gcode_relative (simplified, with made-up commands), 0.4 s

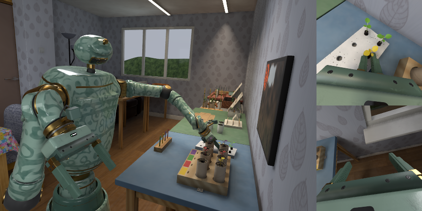R 454 -408 242, 71 1 -70, 0 -100 -1, 110. L 680 427 39, 66 27 -70, 38 -93 0, 11. Base. Camera 730 -740 502, -36 91 -20, 93 37 5

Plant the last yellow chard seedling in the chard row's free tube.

T2 G91 G1 X0.1 Y-3.4 Z37.1 A0.2 B0.5 C-0.5 S9.8
